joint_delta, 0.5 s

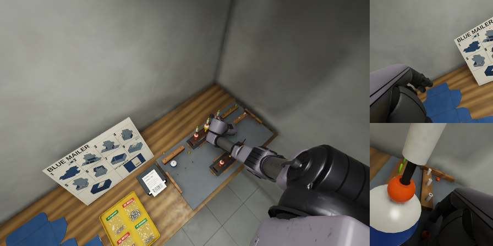R joints 2 22 48 -14 -67 130, 276 -601 33, 8 -8 -99, -57 -82 2, 8, tips 15 30 125, 22 62 126, 5 44 74, -11 40 66, -27 38 59. L joints 3 26 131 21 -94 17, 450 340 395, 0 0 -100, -100 0 0, 96, tips 15 12 123, 26 -105 124, 5 -106 125, -16 -106 122, -40 -102 103. Torso joints 751. Base. Head -54 60. Camera 199 -54 987, 29 -40 -87, -81 -58 0

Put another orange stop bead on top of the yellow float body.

R500499498498501501492t500509499i499491499m500500499r500500499l500500500 L500501500500500500500t500500500i500500500m500500500 B500500500
